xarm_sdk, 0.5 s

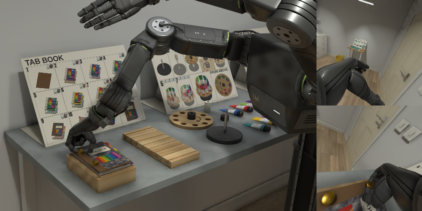R 642 -119 62, 0 1 -100, 89 -45 -1, 4, tips 15 27 91, 15 50 92, 6 36 57, -9 33 51, -18 33 47. L 627 48 490, 66 -54 -53, -63 -77 0, 81, tips 13 10 103, 18 -89 104, 3 -90 105, -11 -90 102, -24 -88 86. Base. Camera 791 1031 643, -29 -89 -35, -95 30 4
right.set_servo_cartesian([642.3, -119.4, 61.8, -179.6, -0.4, 63.5])
right.set_gripper_position(39)
right.move_thumb(14.7, 27.1, 90.6)
right.move_index(15.0, 50.3, 92.0)
right.move_middle(5.5, 36.4, 57.3)
right.move_ring(-8.6, 33.4, 51.4)
right.move_little(-17.6, 32.7, 46.5)
left.set_servo_cartesian([627.4, 47.7, 490.3, 179.9, -58.0, -39.3])
left.set_gripper_position(850)
left.move_thumb(12.7, 10.3, 103.3)
left.move_index(17.7, -89.0, 104.3)
left.move_middle(3.3, -89.5, 105.3)
left.move_ring(-10.5, -90.1, 102.1)
left.move_little(-23.6, -87.9, 85.7)
base.move(0.0, 0.0, 0.0)

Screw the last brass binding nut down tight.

right.set_servo_cartesian([642.1, -118.2, 61.7, -179.7, 0.0, 88.5])
right.set_gripper_position(103)
right.move_thumb(14.4, 21.8, 91.1)
right.move_index(15.0, 54.9, 92.0)
right.move_middle(5.5, 36.4, 59.0)
right.move_ring(-8.6, 33.4, 52.5)
right.move_little(-17.4, 32.8, 47.5)
left.set_servo_cartesian([627.5, 48.2, 490.2, 179.9, -58.0, -39.3])
